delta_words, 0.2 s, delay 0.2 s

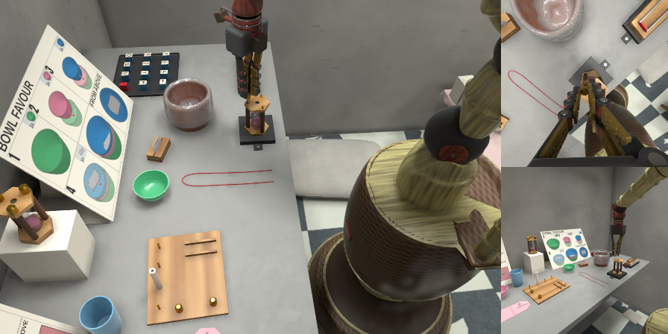R -11 647 788, -1 100 -1, 65 1 76, 13. Camera 801, 0 77 64, 100 0 0

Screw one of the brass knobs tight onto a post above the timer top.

R down 20 away 2 tipaway 0 close 13
